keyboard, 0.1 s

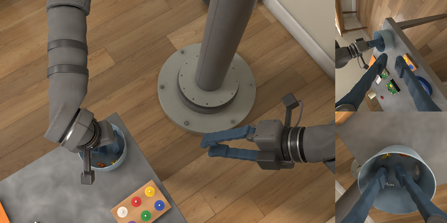R -150 832 181, 13 99 4, -96 14 -24, 17. L 98 663 150, -75 64 14, 55 73 -41, 17. Camera 859, 1 95 32, 100 -1 0

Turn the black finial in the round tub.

R> a1 r1 s1
